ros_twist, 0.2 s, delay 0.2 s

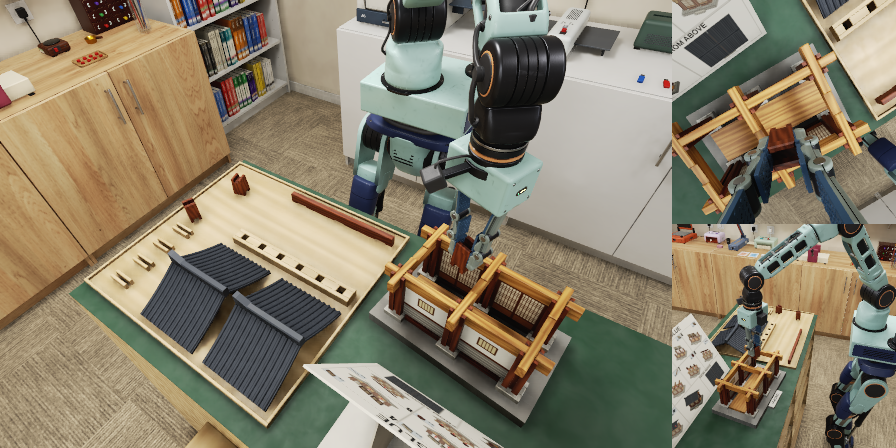R 455 317 207, 0 -1 -100, -35 -94 1, 25. Base. Camera 880 407 691, -54 -43 -72, -57 82 -6

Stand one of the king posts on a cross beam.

twist: {linear: {x: 0.026, y: 0.221, z: -0.010}, angular: {x: -0.01, y: 0.00, z: 0.39}}
gripper: {position: 0.014}
cmd_vel: {linear: {x: 0.000, y: 0.000}, angular: {z: 0.00}}
